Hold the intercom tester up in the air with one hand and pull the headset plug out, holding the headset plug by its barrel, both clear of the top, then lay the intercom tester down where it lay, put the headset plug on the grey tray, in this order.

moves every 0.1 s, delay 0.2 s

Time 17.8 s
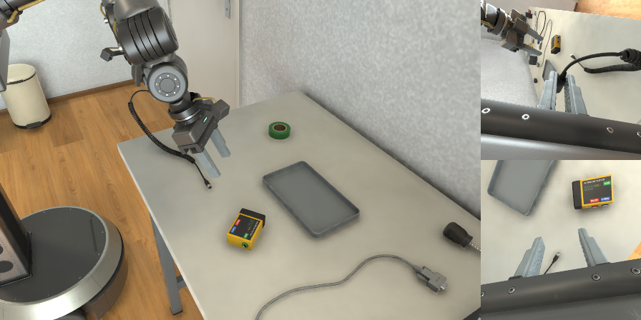C539 R492626410539592502473513404032e440534458 L454619460545537419476593529013e397564567

R475486547509492505500
R474486547509492505500
R474486546508493505500e483481515
R474486547508493505500e482481515
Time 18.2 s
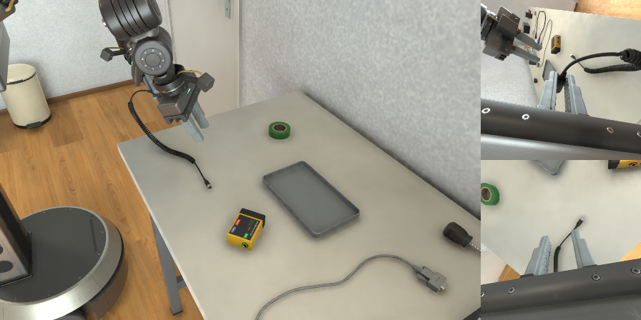C539 R481620431532593517483523404032e433526466 L454619461545537419476593529013e397564567

R474486546508493505500e480478510
R475487543508493505500e480477505
R478488538507493504500e482482506
R484491527505495503500e488490506
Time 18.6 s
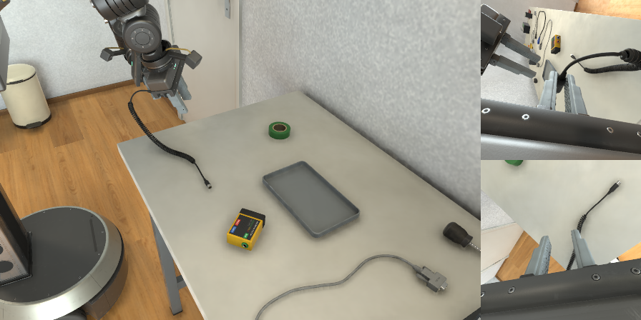C539 R470614450523592530490533406032e424516471 L454619461545537419476593529013e397564567

R491495517503497503500e494495504
R496498509
hold
hold
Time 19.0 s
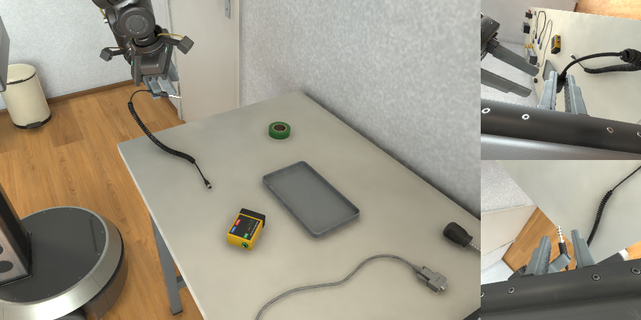C539 R465611458519592535494537407032e421513473 L454618461545537419476593529013e397564567

hold
hold
R498505502
R496511505
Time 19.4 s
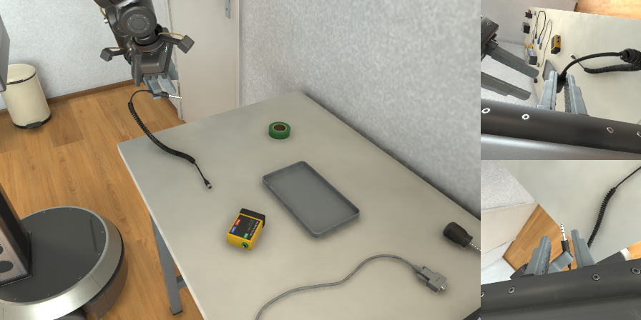C539 R465611458518592536494537407032e421513473 L454619461545537419476593529013e397564567

R493517507
R492519508
R493517507
R495513505
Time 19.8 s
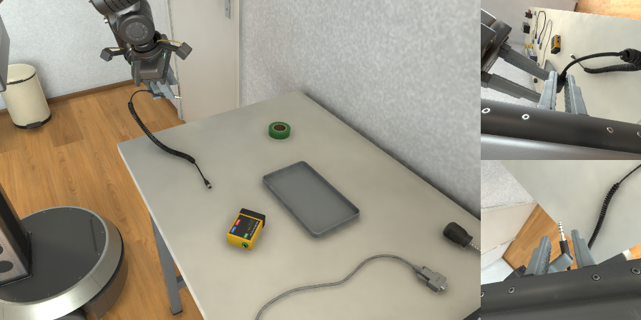C539 R462617461518592536494537407032e422517476 L454619461545537419476593529013e397564567

R497507503
hold
hold
R500500500500500500468
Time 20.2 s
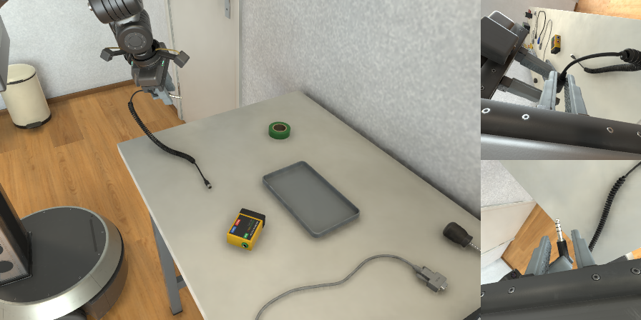C539 R461621463518592536494537407032e423520478 L454619461545537419476593529013e397564567

R500500500
hold
hold
hold
hold
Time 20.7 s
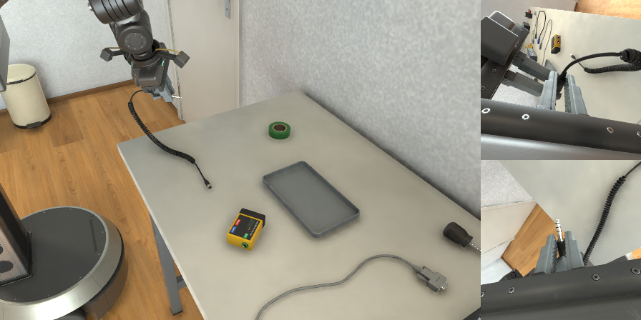C539 R461621463518592536494537407013e423520478 L454619461545537419476593529013e397564567

hold
hold
L500500500500500500513
hold
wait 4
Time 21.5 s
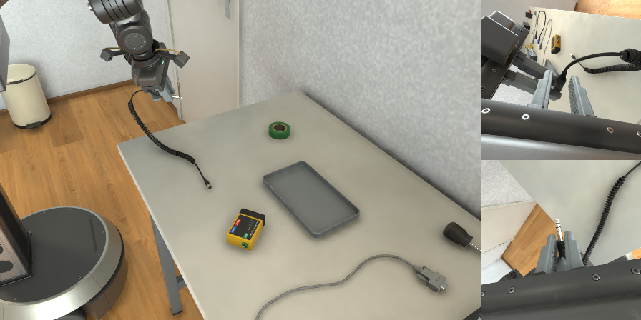C539 R461621463518592536494537407013e423520478 L454619461545537419476593529026e397564567

L499499502
L497497505
R502500499500500499500 L493494511
R507501495499501499500 L489491519
R517502489497503499500 L487489523
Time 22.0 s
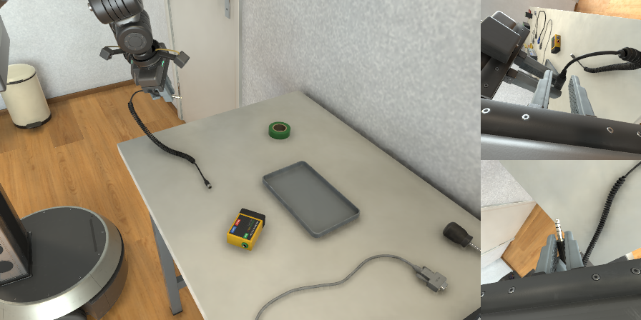C539 R462621462519591536494537407013e423520478 L452617463545537419476593529026e396563570

R528504483495505498500 L487489524e492484524
R536506477494507497500 L489491520
R542507472493508496500 L493494514
R545507471493509496500e514513489 L496497507
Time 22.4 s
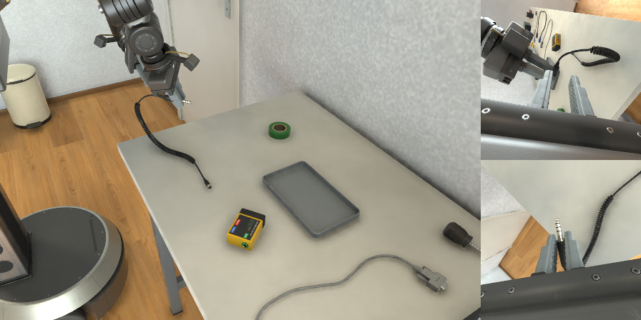C539 R475623454524593527487530406013e427524476 L447613474546537419476593529026e393557580

R546507470493509496500
R545506471492508495500
R545506471492508495500
R545506470492509496500
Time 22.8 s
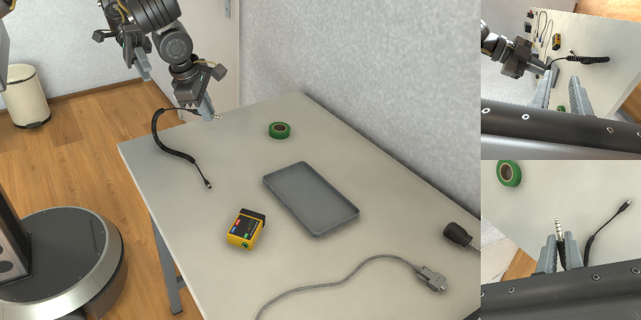C539 R492626443531594515478522405013e433530470 L446612475545537419476593529026e392556582

R544506471492509496500
R544506471492509496500
R545506470492509495500
R545506470492508495500
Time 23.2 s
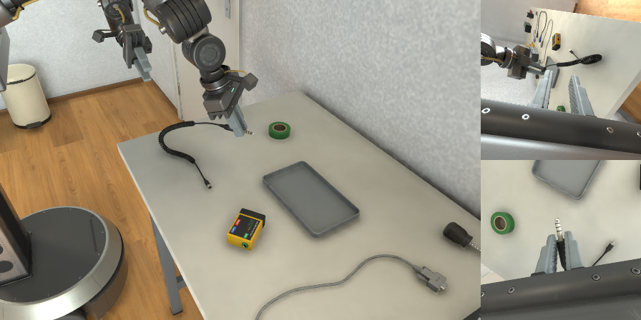C539 R514629429537593498465511407013e440539464 L446612475545537419476593529026e392556582

R545506470492508496500
R543510472493508496500
R540516473493508496500
R532523478494506496500
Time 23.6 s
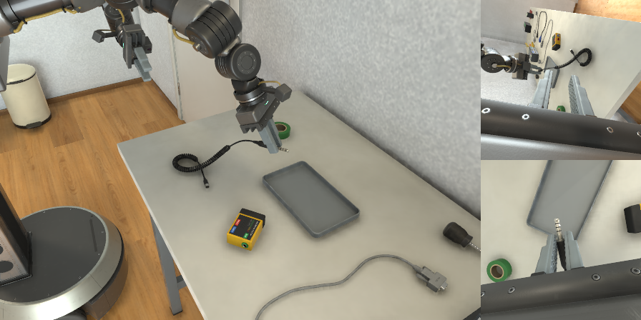C539 R533634416541590483455503411013e447551452 L446612475545537419476593529026e392556582

R521530486497504497500
R511530493498502498500
R504522498 L499499501
R500512500
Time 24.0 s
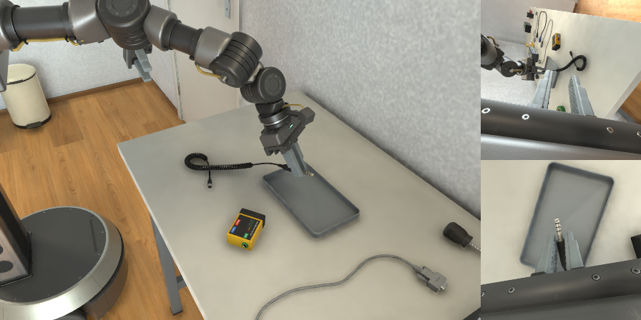C539 R541644411542588476450500413013e450567440 L446612474545537419476593530026e392556582

hold
hold
hold
R500500500
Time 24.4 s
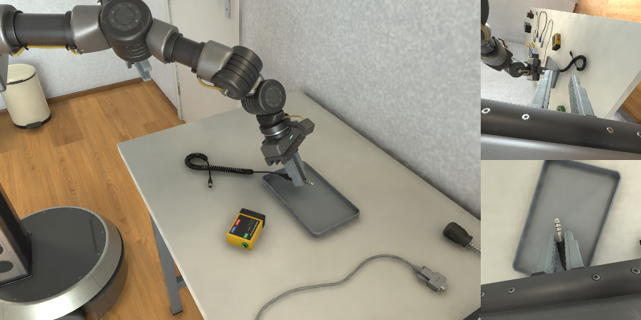C539 R541647411543587476450500413013e450570440 L446612475545537419476593529026e392556582

hold
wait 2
R499504500
R499509500
R499513499500501501500
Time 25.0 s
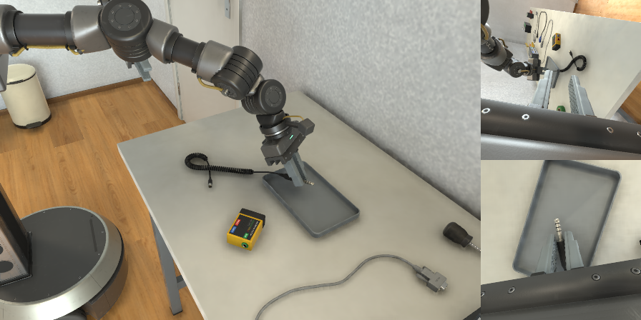C539 R541649411543587476450500413013e450570439 L446612475545537419476593529026e392556582

R499513499
R500510499
R500507500
hold
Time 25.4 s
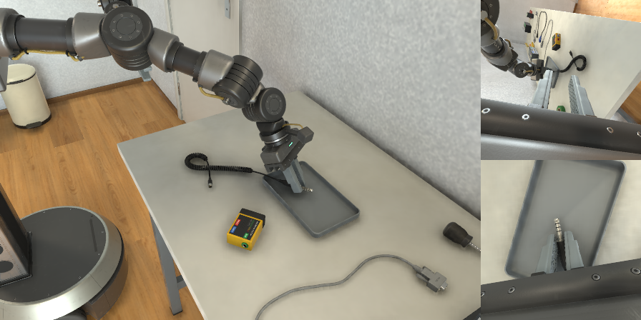C539 R541653411541588476449500414013e450575437 L446612475545537419476593529026e392556582

hold
hold
R500500500500500500521
hold
hold
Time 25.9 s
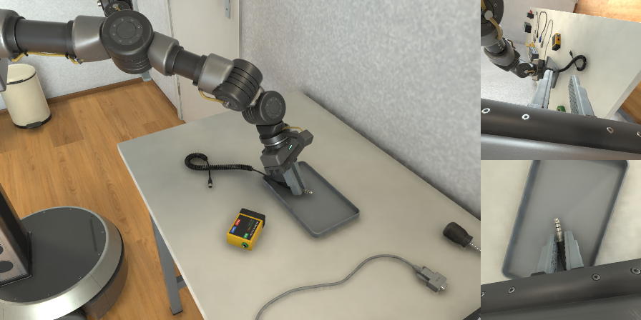C539 R541654411541588476449500414015e450575437 L446612475545537419476593529026e392556582

hold
hold
hold
R499498501
R496492502
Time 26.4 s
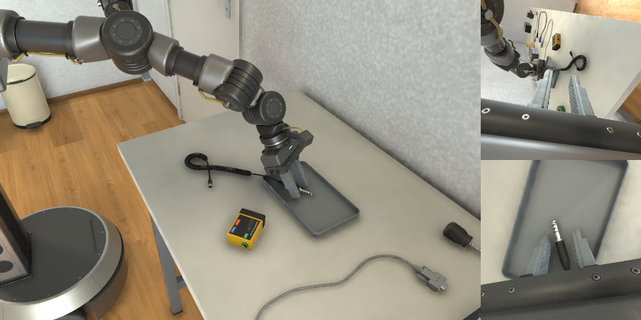C539 R541654411541588476449500414034e450576437 L446612475545537419476593529026e392556582

R493484505
R487472509
R482461511
R479457512
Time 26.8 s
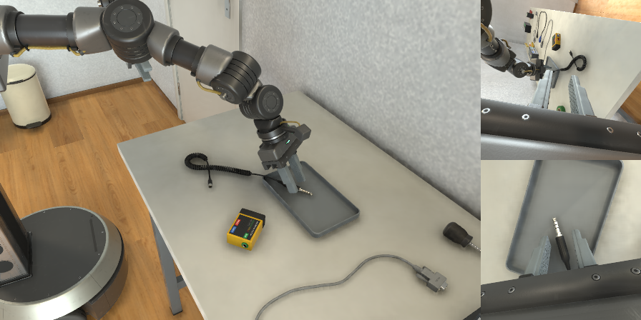C539 R538648412542588476449500414034e450567445 L446612475545537419476593529026e392556582

R480461510500500500500
R486472507
R493484504
R497495502
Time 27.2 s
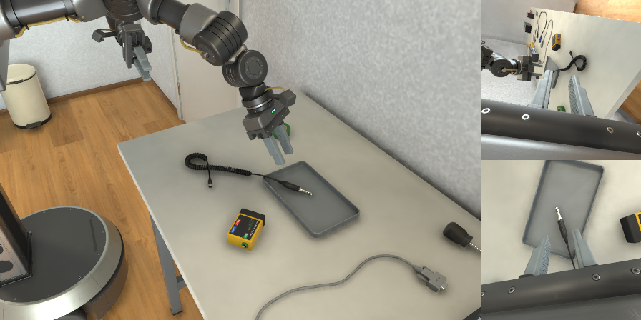C539 R530631417542587476450501414034e445552458 L446612475545537419477593529026e392556582

hold
hold
R500499500
hold
hold
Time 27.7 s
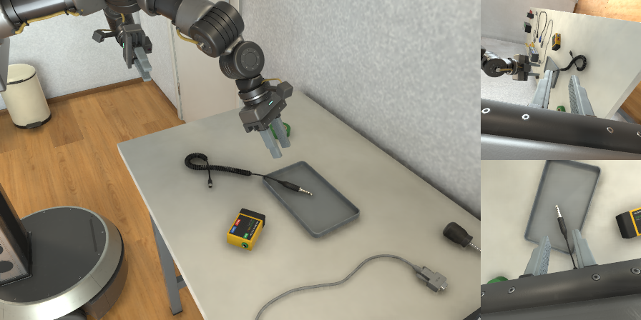C539 R529630417542588476450500414034e445551459 L446612475545537419476593529026e392556582

hold
hold
hold
hold
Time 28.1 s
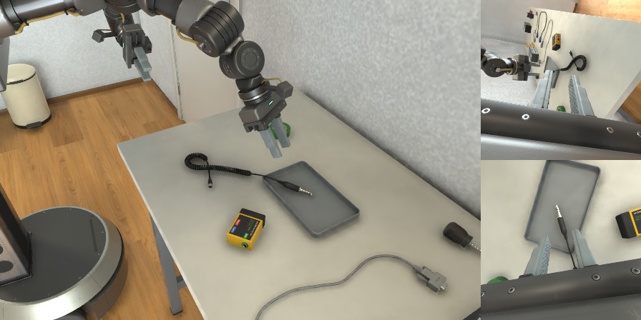C539 R529630417542588476449500414034e445551459 L446612475545537419476593529026e392556582

hold
hold
hold
hold
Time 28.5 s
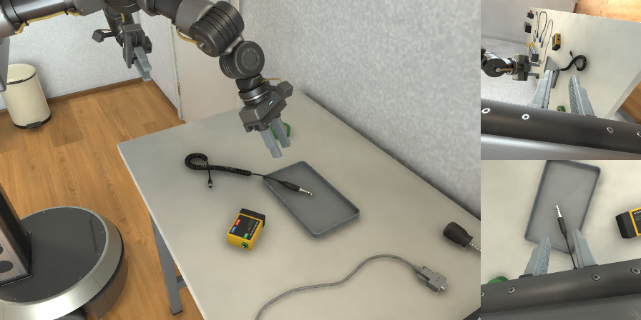C539 R529630417542588476450500414034e445551459 L446612475545537419476593529026e392556582

done
